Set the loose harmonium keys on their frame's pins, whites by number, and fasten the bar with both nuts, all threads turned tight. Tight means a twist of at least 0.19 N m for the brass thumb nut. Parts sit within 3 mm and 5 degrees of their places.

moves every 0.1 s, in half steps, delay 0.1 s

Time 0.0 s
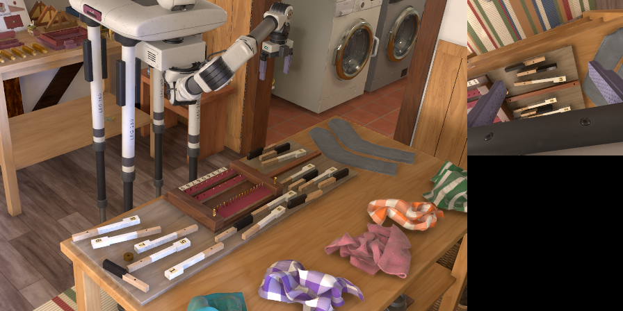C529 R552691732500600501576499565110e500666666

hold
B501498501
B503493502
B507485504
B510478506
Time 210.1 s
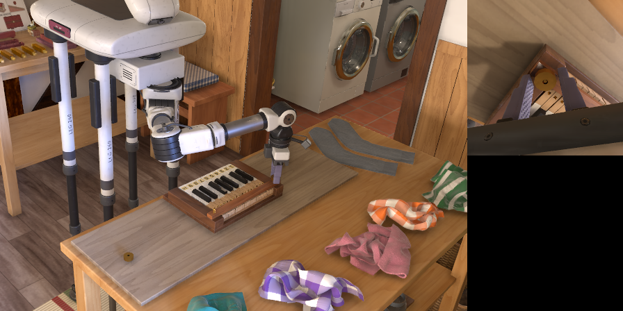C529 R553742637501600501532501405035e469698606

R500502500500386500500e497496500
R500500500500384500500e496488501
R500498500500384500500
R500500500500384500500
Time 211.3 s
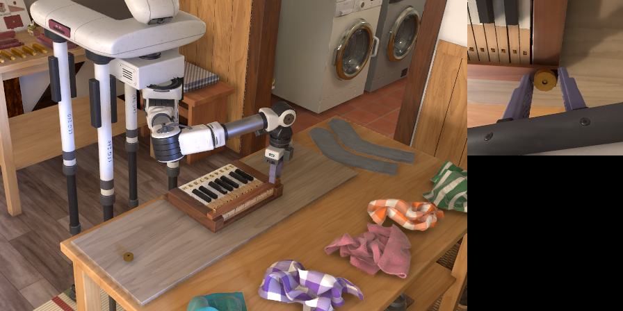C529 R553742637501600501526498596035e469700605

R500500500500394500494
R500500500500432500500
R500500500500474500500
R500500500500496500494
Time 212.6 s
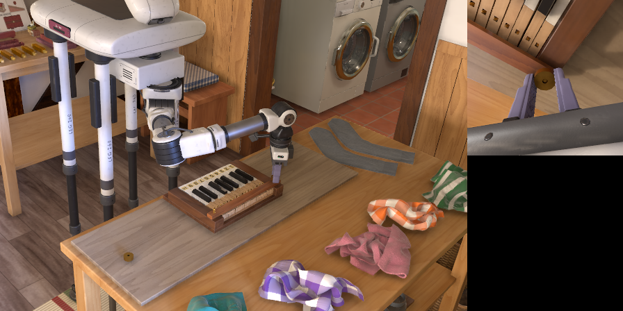C529 R553742637501600501520499598025e469700605

R498502501500616500500
R498500501500608500500
R498500501500570500500
hold
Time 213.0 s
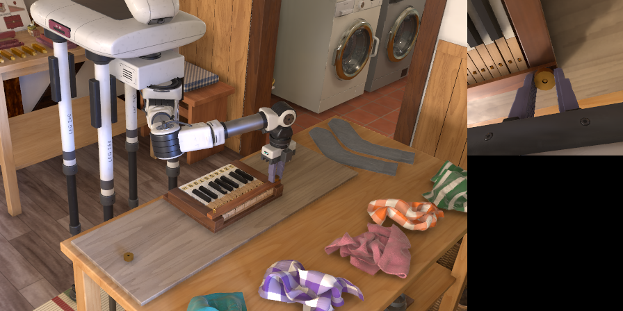C529 R553742637501600501584499554025e468696606

hold
hold
R498500501500546500500
R498500501500594500500
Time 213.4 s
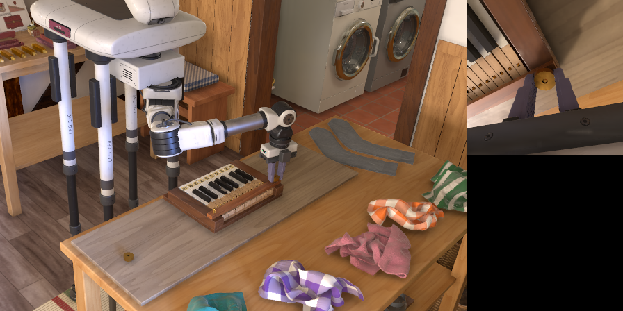C529 R553742637501600501588499547025e468695606

R498500501500616500500
R498500501500616500500
R500500500500616500500
R500500500500610500500e496462511
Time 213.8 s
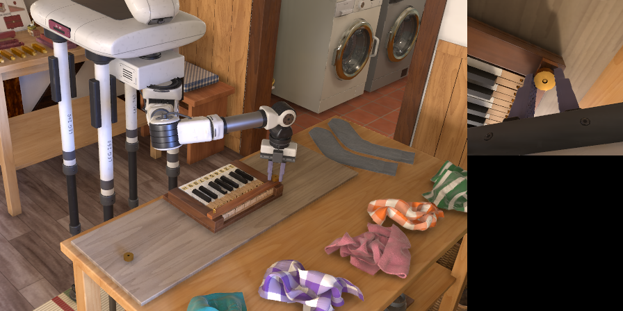C529 R553742637501600501597499476025e467690607

R500500500500570500500
hold
hold
R500500500500500500500
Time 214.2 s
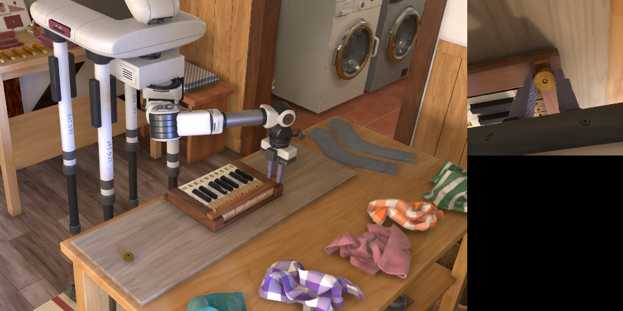C529 R553742637501600501572500431025e466685609

hold
R500500500500508500500
R500500500500548500500
R500500500500590500500e499504498
R500500500500612500500
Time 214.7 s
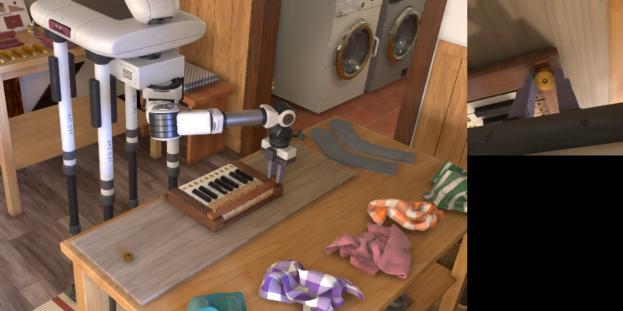C529 R553742637501600501554500416025e466684609

R500500500500616500500e500508497
R500500500500618500500
R502500499500610500500e498488504
R502500499500572500500
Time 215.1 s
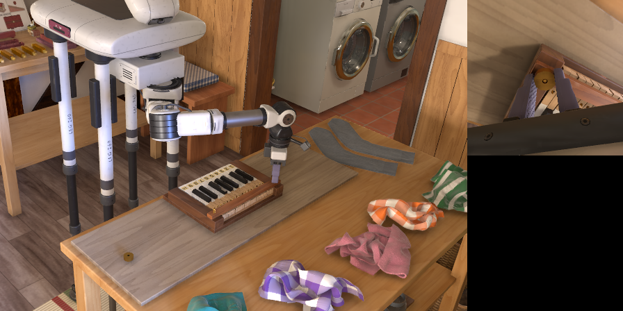C529 R553742637501600501474501404025e466683609

hold
hold
hold
R499500498500504500510
R499500498500504500509
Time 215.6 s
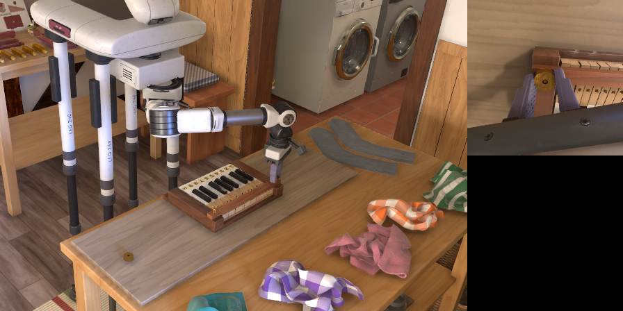C529 R553742637501600501455501411026e466683610

hold
hold
hold
hold
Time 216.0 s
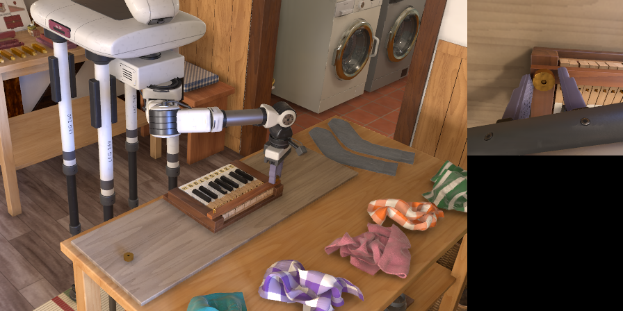C529 R553742637500600501453501412035e466682610

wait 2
R501488502e499504498
R501476502e500508497
R497468500500498500500e498514494
R491466492500494500505e491508495
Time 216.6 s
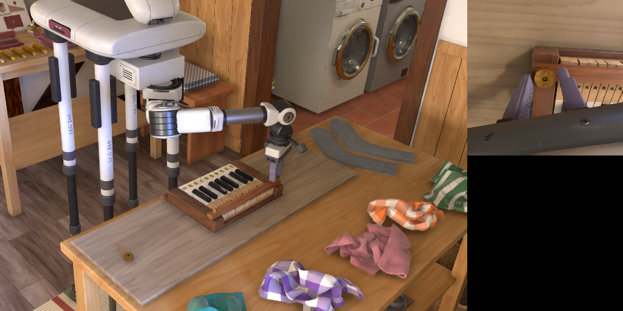C529 R553740637501600501453501412035e466683609

R472478474500484500500e467508493
R448492454500472500500
R424500433501460502500
R408500420500450503500
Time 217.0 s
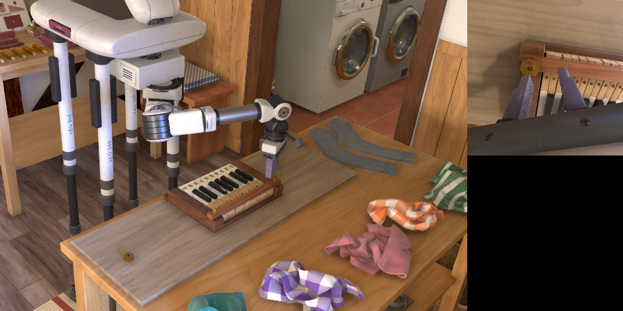C529 R547735632501600501464501407037e460686608

R400500413500446500500
R396500411500444500500
R396500411500444503500e395508519
R399500412500444503500e405504525
